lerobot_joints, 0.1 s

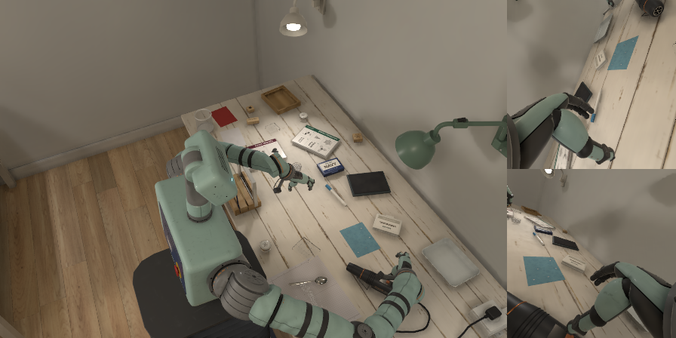R joints 58 53 -67 69 134 -33 -25, 597 -196 98, -3 42 -91, 83 51 21, 72, tips 13 -3 105, 17 82 105, 4 82 106. L joints 30 54 -35 122 55 -90 59, 464 233 123, 7 21 -98, -94 34 0, 62, tips 13 -2 105, 18 -77 106, 3 -77 105. Torso joints 269. Base. Camera -72 -748 1462, 23 64 -74, 92 -40 -6
{"right_j1.pos": 58.4, "right_j2.pos": 53.5, "right_j3.pos": -67.4, "right_j4.pos": 69.0, "right_j5.pos": 134.5, "right_j6.pos": -33.2, "right_j7.pos": -24.8, "right_grip.pos": 90, "right_thumb_x.pos": 12.7, "right_thumb_y.pos": -2.8, "right_thumb_z.pos": 104.6, "right_index_x.pos": 17.5, "right_index_y.pos": 82.3, "right_index_z.pos": 104.8, "right_middle_x.pos": 3.8, "right_middle_y.pos": 82.2, "right_middle_z.pos": 105.6, "left_j1.pos": 29.6, "left_j2.pos": 53.8, "left_j3.pos": -35.1, "left_j4.pos": 121.6, "left_j5.pos": 54.7, "left_j6.pos": -90.4, "left_j7.pos": 59.1, "left_grip.pos": 77, "left_thumb_x.pos": 12.9, "left_thumb_y.pos": -1.8, "left_thumb_z.pos": 104.8, "left_index_x.pos": 17.8, "left_index_y.pos": -76.9, "left_index_z.pos": 105.6, "left_middle_x.pos": 3.2, "left_middle_y.pos": -76.8, "left_middle_z.pos": 105.4, "t1.pos": 269.0, "forward.pos": 0.0, "left.pos": 0.0, "turn_left.pos": 0.0}

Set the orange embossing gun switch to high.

{"right_j1.pos": 56.8, "right_j2.pos": 52.2, "right_j3.pos": -65.8, "right_j4.pos": 67.0, "right_j5.pos": 135.3, "right_j6.pos": -34.2, "right_j7.pos": -27.0, "right_grip.pos": 90, "right_thumb_x.pos": 12.6, "right_thumb_y.pos": -2.8, "right_thumb_z.pos": 104.6, "right_index_x.pos": 17.4, "right_index_y.pos": 82.3, "right_index_z.pos": 104.7, "right_middle_x.pos": 3.9, "right_middle_y.pos": 82.2, "right_middle_z.pos": 105.5, "left_j1.pos": 29.7, "left_j2.pos": 53.8, "left_j3.pos": -35.1, "left_j4.pos": 121.6, "left_j5.pos": 54.8, "left_j6.pos": -90.4, "left_j7.pos": 59.1, "left_grip.pos": 78, "left_thumb_x.pos": 13.1, "left_thumb_y.pos": -2.0, "left_thumb_z.pos": 104.8, "left_index_x.pos": 17.8, "left_index_y.pos": -77.1, "left_index_z.pos": 105.6, "left_middle_x.pos": 3.3, "left_middle_y.pos": -76.2, "left_middle_z.pos": 105.8, "t1.pos": 269.0, "forward.pos": 0.0, "left.pos": -0.1, "turn_left.pos": 0.0}
